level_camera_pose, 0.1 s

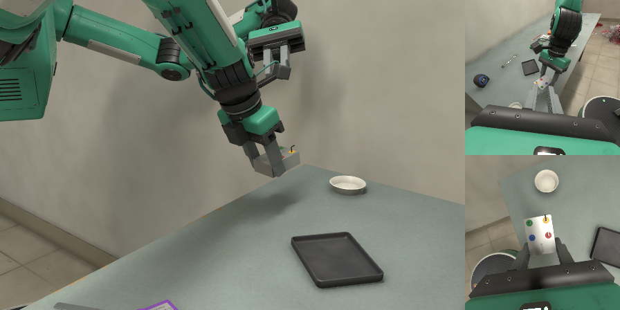R 63 323 863, 35 91 23, 63 -5 -78, 50. L 87 177 996, -6 51 -86, -94 25 21, 20. Camera 408, 0 33 94, 100 0 0
R516581466535591523563495422050 L522544499494551414406525521020

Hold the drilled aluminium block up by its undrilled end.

R516578466539587529572491431040 L523546496491553416408528528020
